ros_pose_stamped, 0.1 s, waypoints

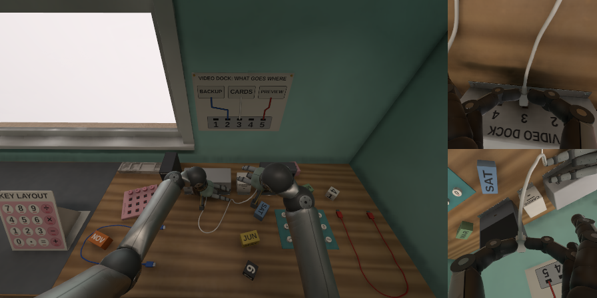R 538 -137 985, 54 0 -84, 37 90 23, 7, tips 0 -15 129, 23 77 145, 0 10 131, -23 76 145. L 598 80 794, 25 -10 -96, 7 99 -9, 8, tips 0 16 129, 23 -103 129, 0 -10 131, -23 -103 129. Base. Head 0 44. Camera 137 0 1554, 72 0 -70, 0 -100 0
right_pose: {position: {x: 0.5384, y: -0.1367, z: 0.9850}, orientation: {x: 0.218, y: 0.935, z: 0.061, w: 0.272}}
right_gripper: {position: 0.0074}
right_thumb: {thumb_x: 0.0000, thumb_y: -0.0152, thumb_z: 0.1286}
right_index: {index_x: 0.0230, index_y: 0.0769, index_z: 0.1454}
right_middle: {middle_x: 0.0000, middle_y: 0.0100, middle_z: 0.1307}
right_ring: {ring_x: -0.0230, ring_y: 0.0764, ring_z: 0.1450}
left_pose: {position: {x: 0.5977, y: 0.0800, z: 0.7942}, orientation: {x: 0.028, y: 0.990, z: -0.047, w: 0.129}}
left_gripper: {position: 0.0075}
left_thumb: {thumb_x: 0.0000, thumb_y: 0.0157, thumb_z: 0.1289}
left_index: {index_x: 0.0230, index_y: -0.1025, index_z: 0.1292}
left_middle: {middle_x: 0.0000, middle_y: -0.0095, middle_z: 0.1306}
left_ring: {ring_x: -0.0230, ring_y: -0.1030, ring_z: 0.1288}
base: {forward: 0.0000, left: 0.0000, turn_left: 0.000}
head: {pan: 0.001, tilt: 0.768}

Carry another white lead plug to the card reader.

right_pose: {position: {x: 0.5390, y: -0.1366, z: 0.9859}, orientation: {x: 0.218, y: 0.933, z: 0.063, w: 0.279}}
right_gripper: {position: 0.0000}
right_thumb: {thumb_x: 0.0000, thumb_y: -0.0078, thumb_z: 0.1244}
right_index: {index_x: 0.0230, index_y: 0.0763, index_z: 0.1455}
right_middle: {middle_x: 0.0000, middle_y: -0.0020, middle_z: 0.1236}
right_ring: {ring_x: -0.0230, ring_y: 0.0766, ring_z: 0.1448}
left_pose: {position: {x: 0.5976, y: 0.0818, z: 0.7922}, orientation: {x: 0.032, y: 0.990, z: -0.035, w: 0.132}}
left_gripper: {position: 0.0000}
left_thumb: {thumb_x: 0.0000, thumb_y: 0.0086, thumb_z: 0.1249}
left_index: {index_x: 0.0230, index_y: -0.1056, index_z: 0.1260}
left_middle: {middle_x: 0.0000, middle_y: 0.0025, middle_z: 0.1226}
left_ring: {ring_x: -0.0230, ring_y: -0.1046, ring_z: 0.1273}
head: {pan: 0.018, tilt: 0.760}
